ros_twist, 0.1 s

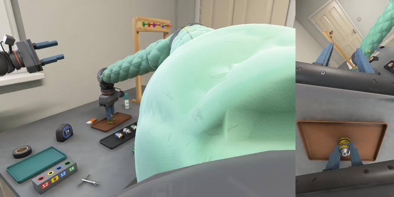R 970 -11 39, 0 0 -100, -95 33 0, 23. L 832 137 383, 54 -82 18, -43 -46 -78, 54. Camera 107 -215 408, 95 1 -31, 0 -100 -3

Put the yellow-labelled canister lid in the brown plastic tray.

right_twist: {linear: {x: -0.005, y: 0.003, z: -0.018}, angular: {x: 0.00, y: 0.00, z: 0.00}}
right_gripper: {position: 0.013}
left_twist: {linear: {x: 0.000, y: 0.000, z: 0.000}, angular: {x: 0.00, y: 0.00, z: 0.00}}
left_gripper: {position: 0.054}
